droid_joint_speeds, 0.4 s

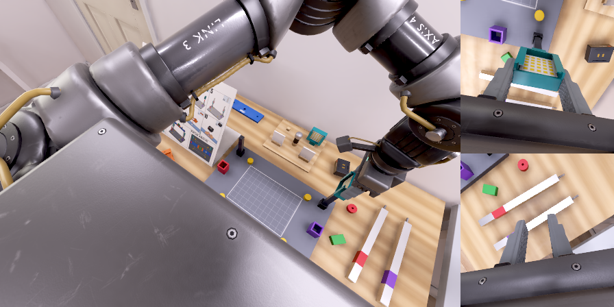R joints 100 75 -103 122 -59 10 -108, 438 -355 183, 19 44 -88, 92 -38 0, 28. L joints 110 -16 -110 91 -64 19 107, 428 -97 181, 0 0 -100, 100 -1 0, 55. Torso joints 713. Base. Camera 105 40 633, 41 30 -86, 59 -81 0

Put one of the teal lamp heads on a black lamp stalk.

[0.00, 0.00, 0.00, 0.00, 0.00, 0.00, 0.00, 0.75, -0.05, -0.02, -0.04, -0.01, 0.02, -0.04, 0.00, 0.59, 0.000, 0.000, 0.000, 0.000]
